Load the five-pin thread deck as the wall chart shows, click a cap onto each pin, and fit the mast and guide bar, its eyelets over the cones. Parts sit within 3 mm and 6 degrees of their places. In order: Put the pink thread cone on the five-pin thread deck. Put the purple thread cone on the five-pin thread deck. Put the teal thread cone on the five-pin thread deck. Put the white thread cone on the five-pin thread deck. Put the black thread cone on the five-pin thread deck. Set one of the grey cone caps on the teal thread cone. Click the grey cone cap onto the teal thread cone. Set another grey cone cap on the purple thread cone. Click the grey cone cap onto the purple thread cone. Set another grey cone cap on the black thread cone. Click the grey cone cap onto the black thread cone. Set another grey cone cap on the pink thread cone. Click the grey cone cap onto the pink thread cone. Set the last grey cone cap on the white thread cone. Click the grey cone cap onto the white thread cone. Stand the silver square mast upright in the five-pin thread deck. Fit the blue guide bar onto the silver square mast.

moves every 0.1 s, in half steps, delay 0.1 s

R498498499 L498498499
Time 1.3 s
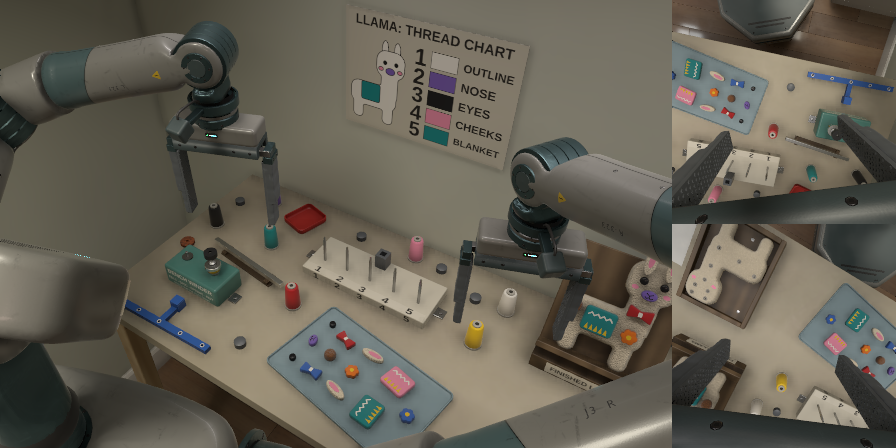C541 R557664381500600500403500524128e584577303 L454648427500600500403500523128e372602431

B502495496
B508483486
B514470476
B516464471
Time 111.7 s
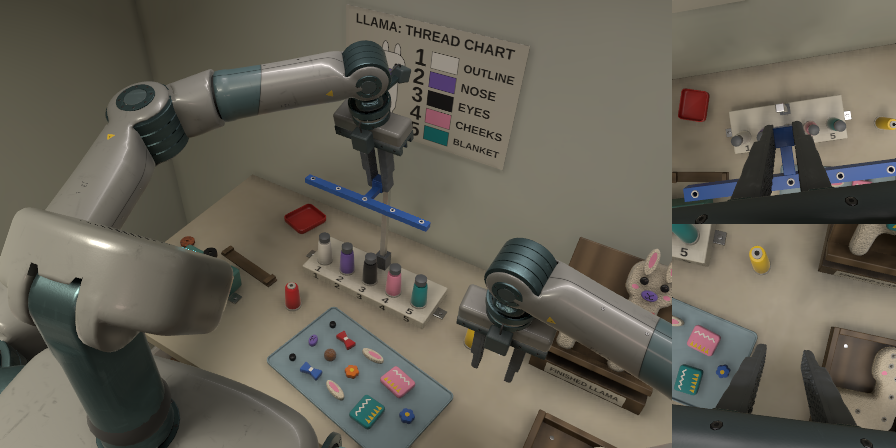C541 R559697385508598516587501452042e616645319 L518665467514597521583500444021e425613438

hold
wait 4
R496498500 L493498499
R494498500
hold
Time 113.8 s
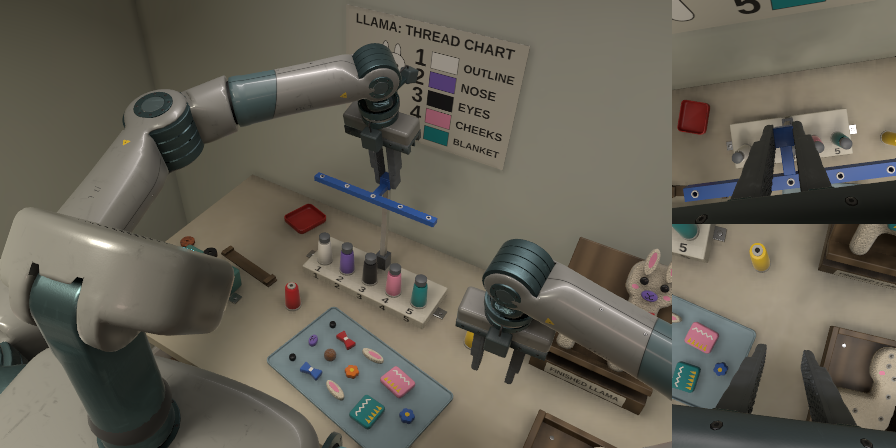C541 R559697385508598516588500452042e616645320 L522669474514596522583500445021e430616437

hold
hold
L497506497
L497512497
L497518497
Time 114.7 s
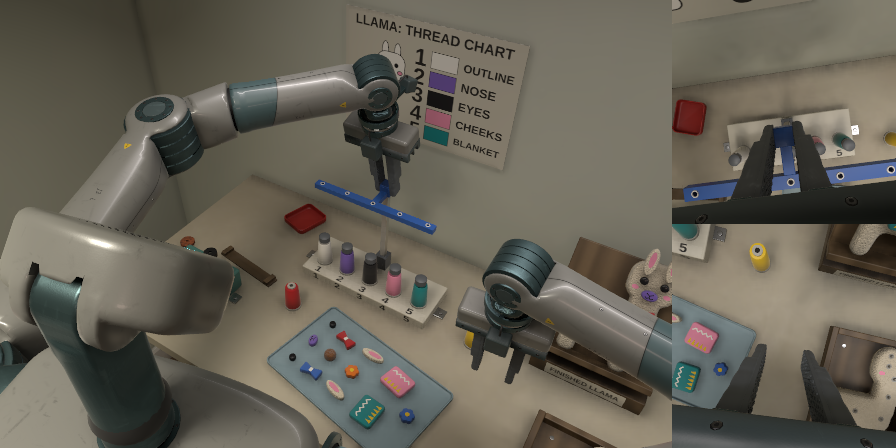C541 R559697385508598516588500452042e616645320 L522673474514596522583500445021e430618438

hold
hold
L497498499500500500517
hold
hold
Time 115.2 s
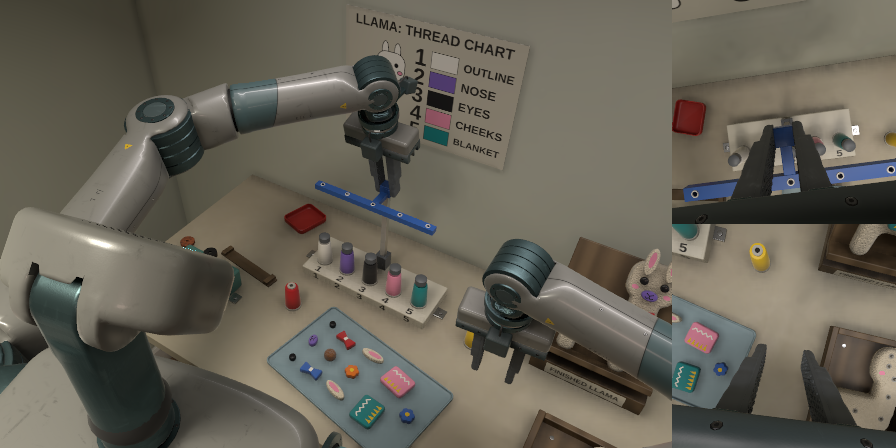C541 R559697385508598516588500452042e616645320 L522674474514596522583500445038e430618438

hold
L493484494
L489458489
L482428477500500500504
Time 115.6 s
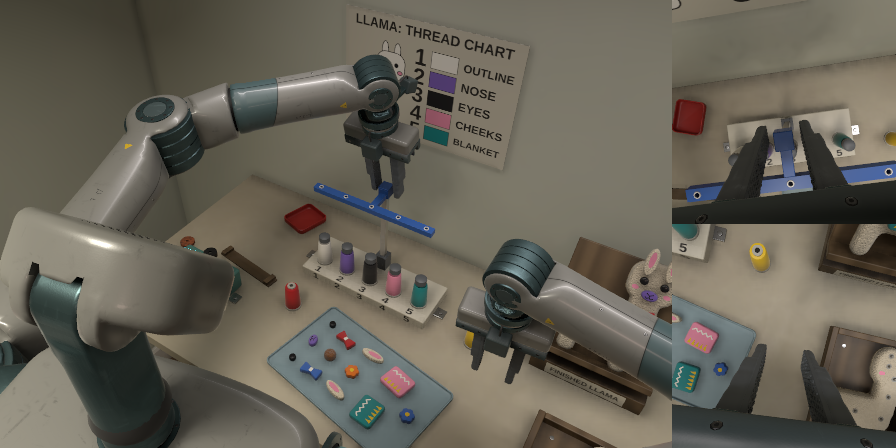C541 R559697385508598516588500452042e616645320 L521672474514596522583501445038e430617437

L474406461
L459402441500500500511
L444412419
L430426401500500500512
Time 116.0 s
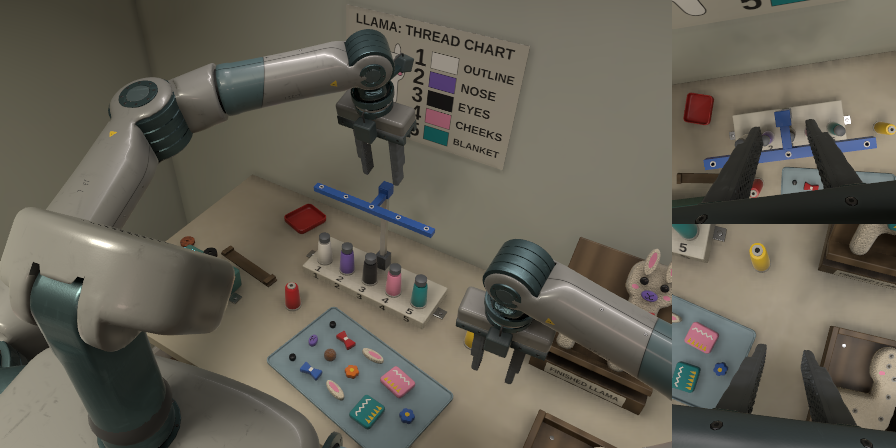C541 R559697385508598516588500452042e616645320 L516657466514596523583501445053e424609437

L425436392
L429446397498500501505
L440456414
L456470438
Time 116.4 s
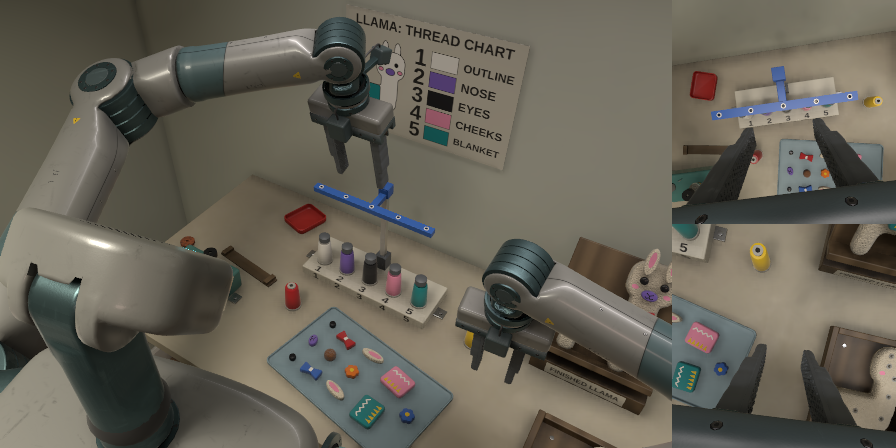C541 R559697385508598516588500452042e616646320 L506648450515596523583501445070e413602437

hold
hold
L493496494
hold
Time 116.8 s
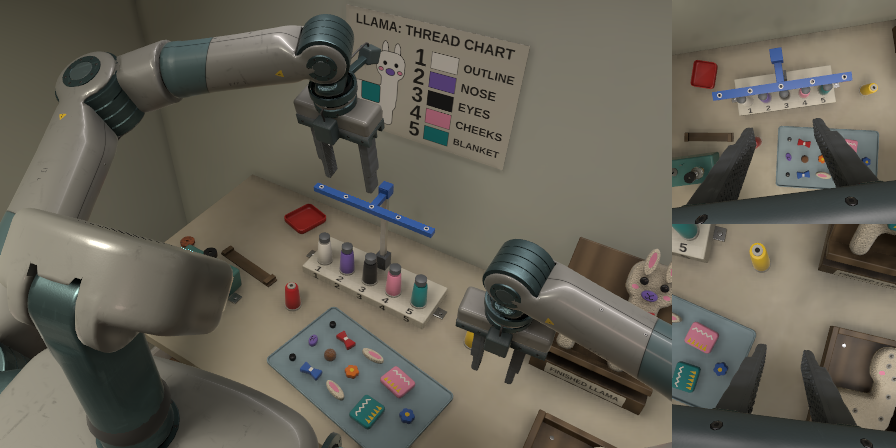C541 R559697385508598516588500452042e616646320 L503646446514596522583500445070e411601437

hold
L497498497
hold
hold
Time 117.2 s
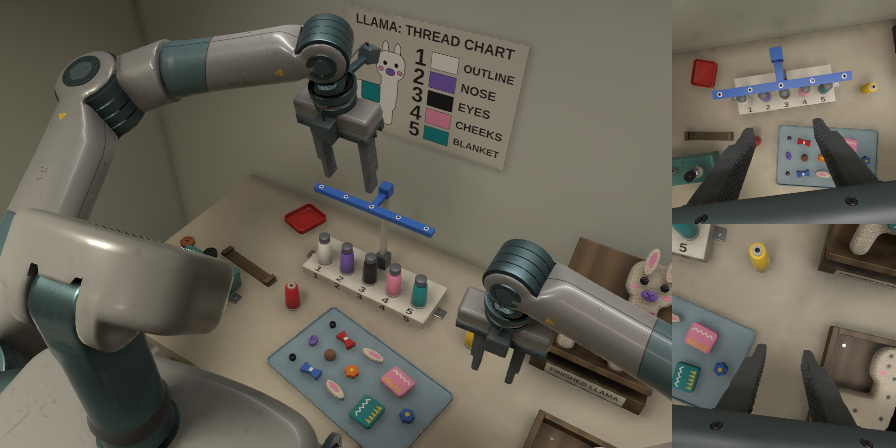C541 R559697385508598516588500452042e616646320 L503646446514597522583500445070e411601437

hold
hold
hold
hold
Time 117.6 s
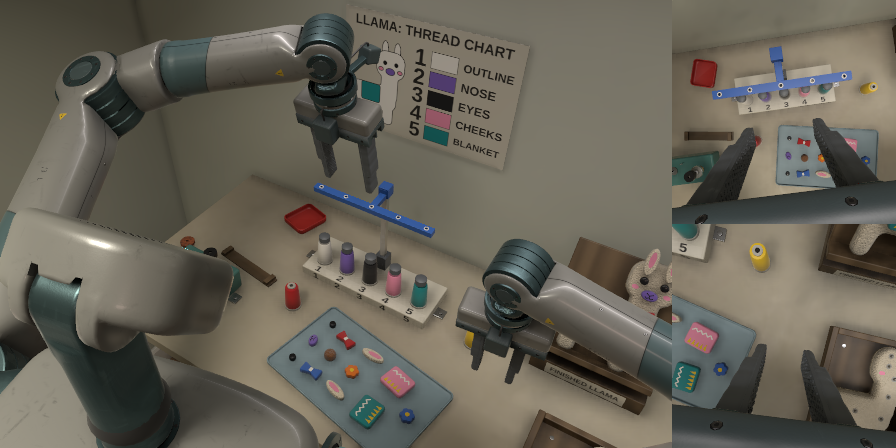C541 R559697385508598516588500452042e616646320 L503646446514597522583500445070e411601437

done
